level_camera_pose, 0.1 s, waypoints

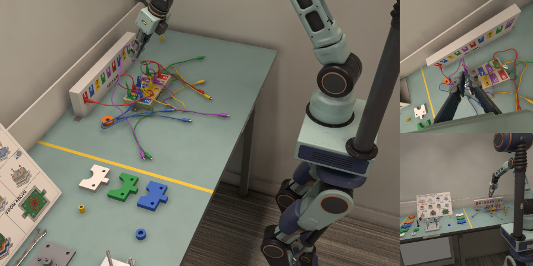R -222 808 1281, -47 88 8, 50 19 85, 10. Base. Camera 1928, 0 68 74, 100 0 0
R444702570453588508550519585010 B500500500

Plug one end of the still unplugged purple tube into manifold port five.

R444706577449585517550513585001
